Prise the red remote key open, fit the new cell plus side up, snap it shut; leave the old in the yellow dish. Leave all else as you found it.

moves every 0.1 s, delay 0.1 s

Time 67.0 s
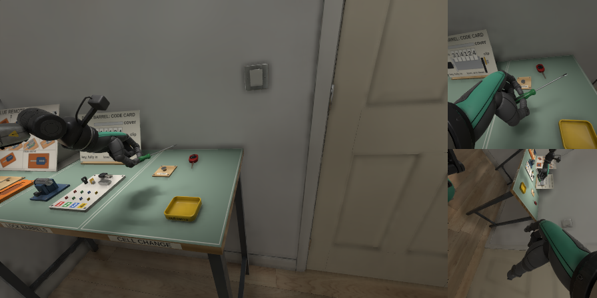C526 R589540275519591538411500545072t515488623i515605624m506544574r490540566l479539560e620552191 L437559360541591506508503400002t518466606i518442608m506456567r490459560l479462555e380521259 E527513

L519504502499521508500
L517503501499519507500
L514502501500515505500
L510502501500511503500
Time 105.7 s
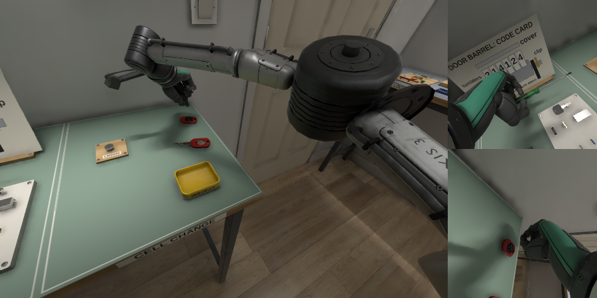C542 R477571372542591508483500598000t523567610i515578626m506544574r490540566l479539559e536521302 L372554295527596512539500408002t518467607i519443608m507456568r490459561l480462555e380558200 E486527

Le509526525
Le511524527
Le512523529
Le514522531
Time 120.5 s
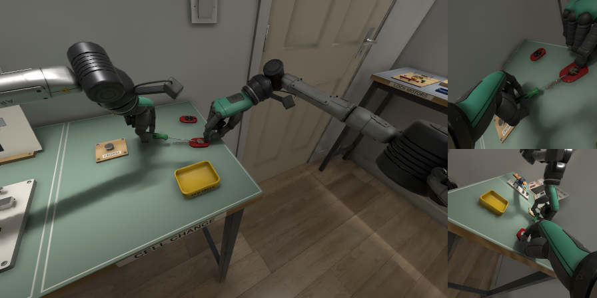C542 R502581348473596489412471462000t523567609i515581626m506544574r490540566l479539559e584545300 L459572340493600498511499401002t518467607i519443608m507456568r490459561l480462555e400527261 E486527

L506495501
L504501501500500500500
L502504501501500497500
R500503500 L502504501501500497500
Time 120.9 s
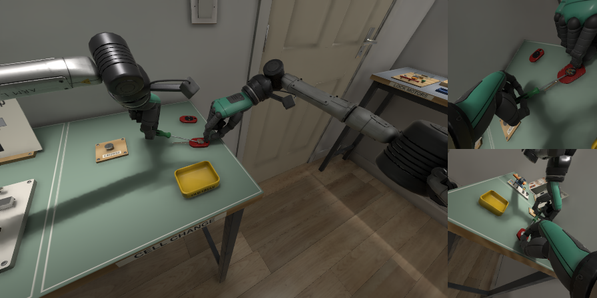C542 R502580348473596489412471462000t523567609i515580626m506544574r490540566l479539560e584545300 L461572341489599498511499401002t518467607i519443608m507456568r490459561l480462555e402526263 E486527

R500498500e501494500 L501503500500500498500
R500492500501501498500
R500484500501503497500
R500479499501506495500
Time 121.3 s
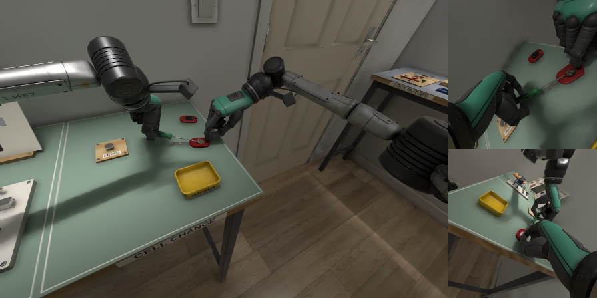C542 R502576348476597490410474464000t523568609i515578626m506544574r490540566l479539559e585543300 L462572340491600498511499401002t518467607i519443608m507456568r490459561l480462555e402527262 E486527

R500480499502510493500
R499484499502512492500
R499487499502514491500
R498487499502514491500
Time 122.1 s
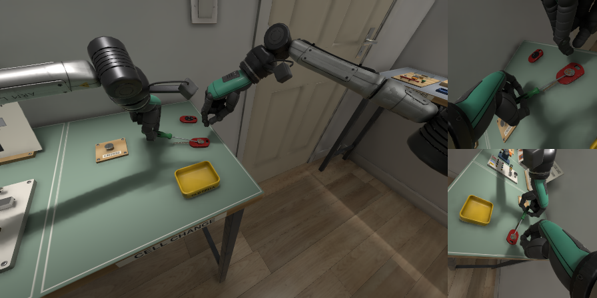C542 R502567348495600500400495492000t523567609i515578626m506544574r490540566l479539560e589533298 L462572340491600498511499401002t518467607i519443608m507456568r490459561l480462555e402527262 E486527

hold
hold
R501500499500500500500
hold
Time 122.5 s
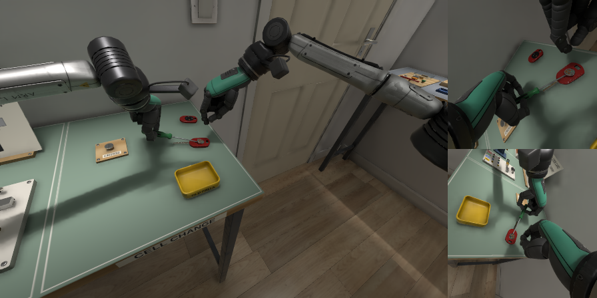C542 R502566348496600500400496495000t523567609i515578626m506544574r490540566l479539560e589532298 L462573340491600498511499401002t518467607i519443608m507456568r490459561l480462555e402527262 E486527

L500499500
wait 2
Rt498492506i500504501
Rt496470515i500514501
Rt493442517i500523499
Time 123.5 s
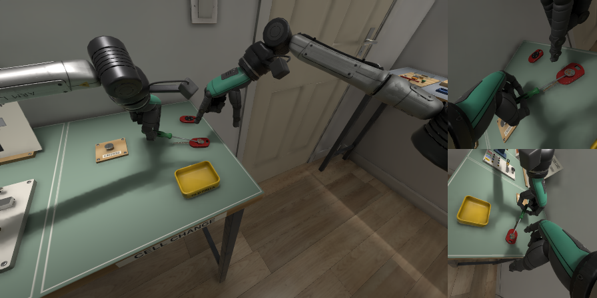C542 R502566348496600500400496495066t515494624i515605624m506544574r490540566l479539560e589532298 L462572341491600498511499401002t518467607i519443608m507456568r490459561l480462555e402527262 E486527

hold
hold
Rt500499500
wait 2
R499500500500503500500t500509502i500498501e502496499
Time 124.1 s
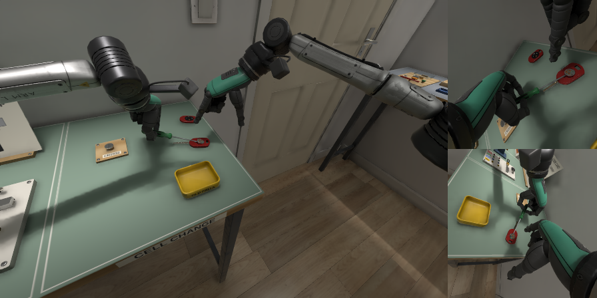C542 R502566348496600500400496495072t515488623i515606624m506544574r490540566l479539560e589532298 L462572341491600498511499401002t518467607i519443608m507456568r490459561l480462555e402527262 E486527

R498501499500506500500t500514502i500492502
R497502499499509500500t500515500i500489502
R497502499499511500500t500512495i500488501
R496503499499514500500t500510490i500489495
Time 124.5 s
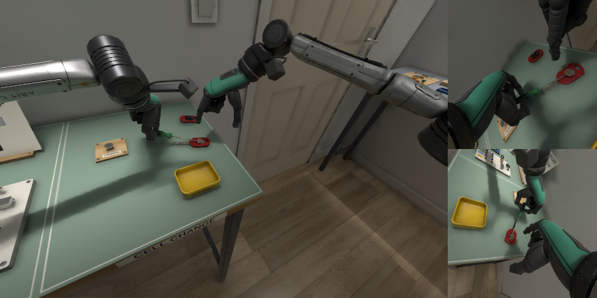C542 R501567348497600499400497508048t515506622i515592626m506544574r490540566l479539560e591531297 L462572340491600498511499401002t518467607i519443608m507456568r490459561l480462555e402527262 E486527

R496503498500516500500t501512484i500490491
R495504498500518500500i501489484
R495504498499519500500t501511491i501490486
R495504498499520501500t501511496i501490491
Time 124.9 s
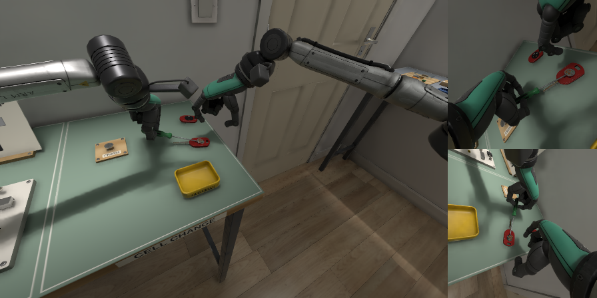C542 R499569347497600499406497533027t516518607i516578609m506544574r490540566l479539560e594530296 L462572340491600498511499401002t518467607i519443608m507456568r490459561l480462555e402527262 E486527

R495504498499520501500t501507499i501490497e505492496
R495504498499521500500t501506499i501490499
R494504498499521500500t501505500i501495500
R494505498499520500500t500502500i500499500
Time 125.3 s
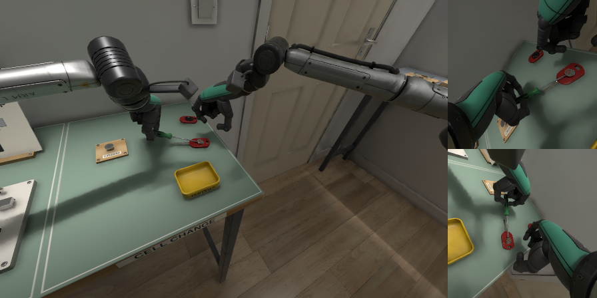C542 R497571347496600499417497556015t517526606i517568608m506544574r490540566l479539560e594527295 L461573341491600498511499401002t518467607i519443608m507456568r490459561l480462555e402527262 E486527

R494505498499520500500t500500499i501495498m500500499r500501499l500500499
R495504498499520500500t499497500i500498500m500500501r500501500l500501500
R495504498499520501500t500501500i500499500m500500501
R494504498499520501500t501508498i501493498m500500499r500500499l500500499
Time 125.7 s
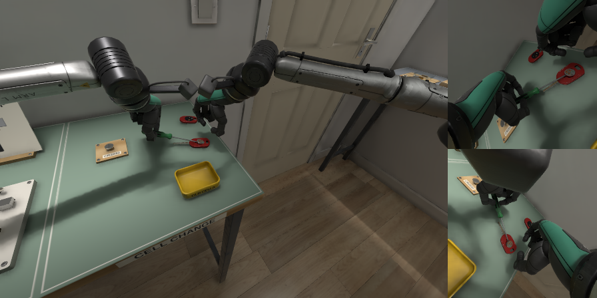C542 R495573346496600499435498576014t517525606i517566607m506544574r490541566l479539559e592526296 L462573341491600498511499401002t518467607i519443608m507456568r490459561l480462555e402527262 E486527

R494505498499521500500t500501500i500500501m499500500r500499500l500499500
R494504498499521500500t500503499i500496499m500500499e486493506
R495504498499520500500t500498501i499503501m500500501r500500501l500500501
R495504498499518500500
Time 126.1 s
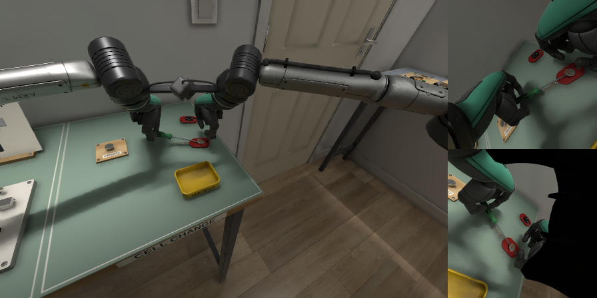C542 R493575345495600499459499591009t517530606i518563607m506544574r490540566l478539559e588524298 L462573341491600498511499401002t518467607i519443608m507456568r490459561l480462555e402527262 E486527

R496504498499517500500
R496504498499514500500
R496503498500512500500
R497502499500510500500
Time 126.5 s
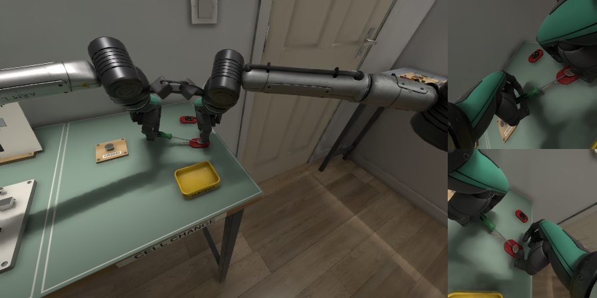C542 R491576345495600499479500598011t517528606i518565607m506544574r490540566l478539560e583524300 L462573341491600498511499401002t518467607i519443608m507456568r490459561l480462555e402527262 E486527

R498501499500507500500
R500500500500504500500
hold
hold
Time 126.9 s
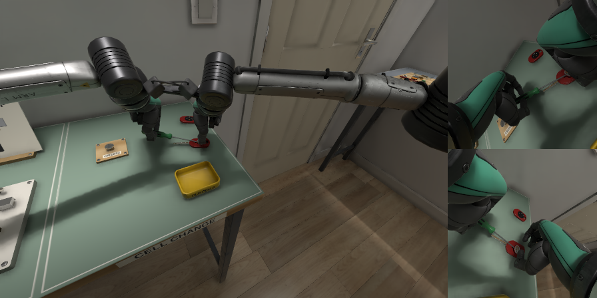C542 R491577345495600500486500599011t517528606i518565607m506544574r490540566l478539560e581524301 L462573341491600498511499401002t518467607i519443608m507456568r490459561l480462555e402527262 E486527

hold
R499507499
R499514498500501500500
R499517498e498503501
R500513499
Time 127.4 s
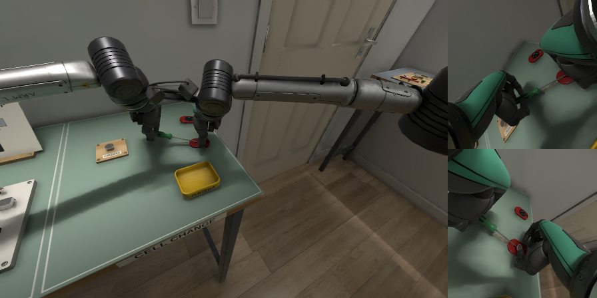C542 R491581344495600499487500599011t517528606i518565607m506544574r490540566l478539560e580525301 L461573341491600498511499401002t518467607i519443608m507456568r490459561l480462555e402527262 E486527

R500506500500500500500
hold
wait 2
R500501500i500501501
R500502500
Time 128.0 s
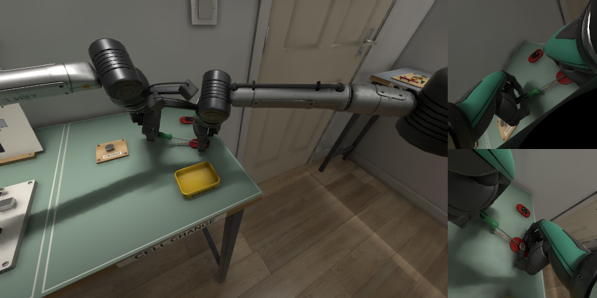C542 R490583344495600499487500599011t517528606i518565607m506544574r490540566l478539560e580526302 L461573341491600498511499401002t518467607i519443608m507456568r490459561l480462555e402527262 E486527

hold
hold
Rt500502501i500498501
Rt500505500i500496500
Ri500495500
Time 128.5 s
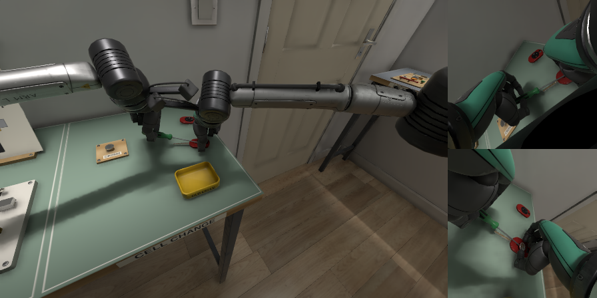C542 R490583345495600500487500599009t517530606i518564608m506544574r490540566l478539560e580526302 L461573341491600498511499401002t518467607i519443608m507456568r490459561l480462555e402527262 E486527

Rt500504500i500495500
Rt500498500i500500501
Rt500501499i500498499m500500499r500500499l501500499
Rt501503498i501496498m500500497r500500497l501500497
Rt501503499i501497499
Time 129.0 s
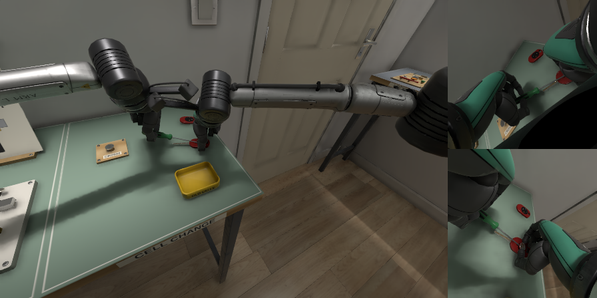C542 R490583345495600500487500599007t517531606i518562607m506544573r490540565l479539559e580526302 L461573341491600498511499401002t518467607i519443608m507456568r490459561l480462555e402527262 E486527

Rt501504499i501496499m500500497r500500497
Rt500504498i501495498m500500497r500500497l500500497
Rt500505498i501494498m500500497
Rm500500497r500500497
Rm500500497r500500497l501501498
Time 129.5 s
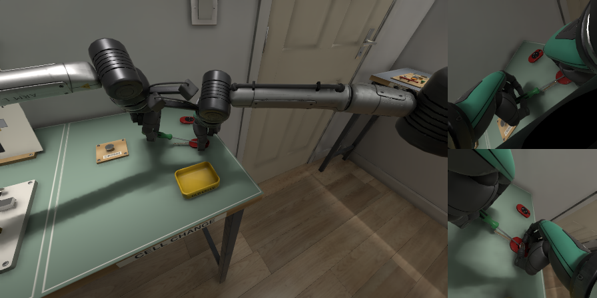C542 R490583345495600500487500599006t518531606i518562608m506544569r491540561l479539555e580526302 L461573341491600498511499401002t518467607i519443608m507456568r490459561l480462555e402527262 E486527

hold
Rm500500497r499501497l500501498 L499503500501500497500
R500501499 L497508500501500491500
R500500499m500500497l500501498 L495512499502500487500
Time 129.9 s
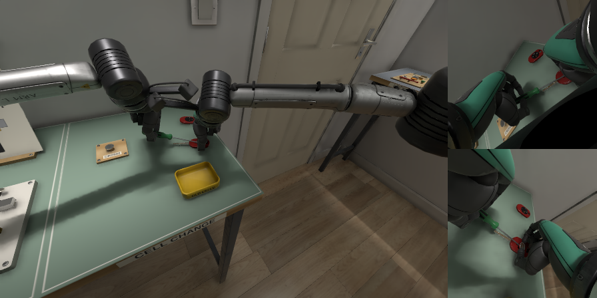C542 R490583345495600500487500599006t518531606i519562608m506544566r490541558l479540553e580526302 L461574341493600499511500401002t518467607i519443608m507456568r490459561l480462555e400529261 E486527

L495512499502500487500
R500500500m500501498r500501499l500501499 L496511499502500489500
L498510499501500489500
R500501500 L498510500501500489500
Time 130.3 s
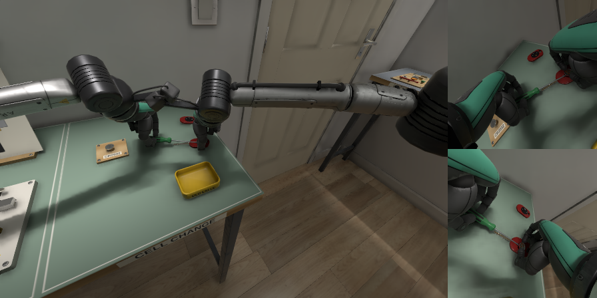C542 R490582345495600500487500599007t518532606i519562608m506545563r490542556l478541551e580526302 L460579341512599501510500401002t518467607i519443608m507456568r490459561l480462555e395534256 E486527

R500500500r500502499 L498510500501500490500
R499499500 L499508500501500493500
R499497500 L499503500
R498494499
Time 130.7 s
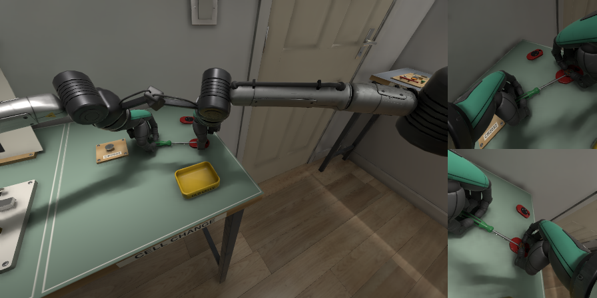C542 R490582344495600499487500599007t518532606i519562608m506545563r490543556l478541551e580525302 L460581341523597502511500401002t518467607i519443608m507456568r490459561l480462555e392537253 E486527

R498490499
R498491499
R500495500
hold
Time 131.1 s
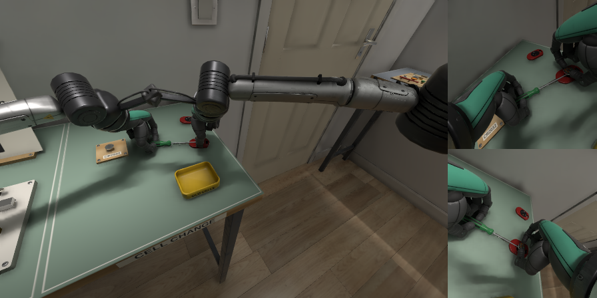C542 R489579344495600499487500599007t518532606i519562608m506545563r490543556l478541551e579524302 L460581341523597503510500401002t518467607i519443608m507456568r490459561l480462555e392537253 E486527

hold
hold
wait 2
L501500500
L501501499
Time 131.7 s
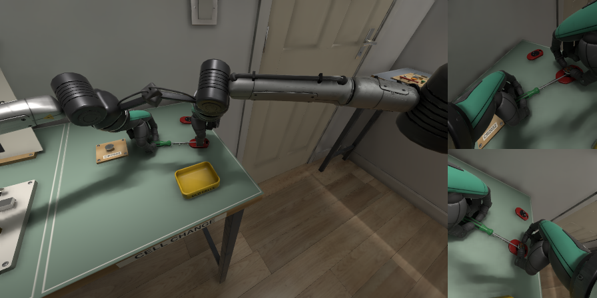C542 R490579344495600499487500599007t518532606i519562608m506545563r490543556l478541551e579524302 L460581341523597503510500401002t518467607i519443608m507456568r490459561l480462555e392537253 E486527

hold
hold
L500500500
hold
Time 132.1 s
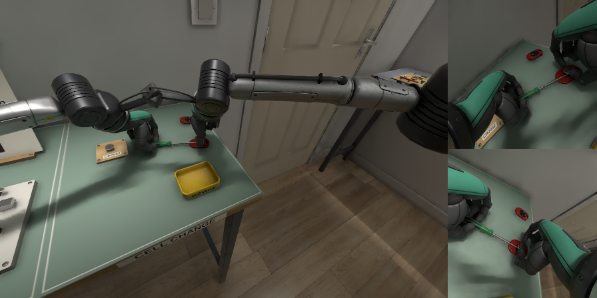C542 R490579344495600499487500599007t518532606i519562608m506545563r490543556l478541551e579524302 L461582341523597503510500401002t518467607i519443608m507456568r490459561l480462555e392537253 E486527

R500499500
R500495499500502498500
R499490497500505497500 L500499500
R499487492500508495500 L498493499
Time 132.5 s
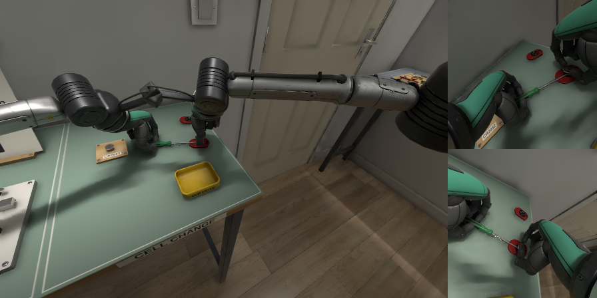C542 R490577344497600500490500599007t518532606i519562608m506545563r490543556l478541551e578523302 L461582341522597503510500401002t518467607i519443608m507456568r490459561l480462555e392537253 E486527

R500488486500510494500 L494485499
R501492477500513492500 L487476497
R501497469500515491500e477489503 L479471495500499500500
R501499465500516490500e475487502 L467474488500498499500
